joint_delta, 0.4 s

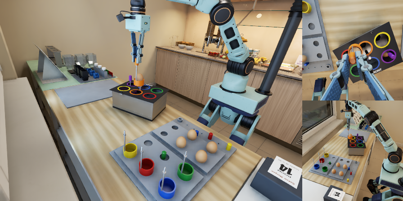R joints 6 43 -46 52 28 95 -50, 559 -270 337, -1 -1 -100, 17 -99 1, 16. Torso joints 294. Base. Camera 992 341 491, -59 -67 -45, -77 64 7

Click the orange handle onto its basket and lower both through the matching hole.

R544503512511490483426484
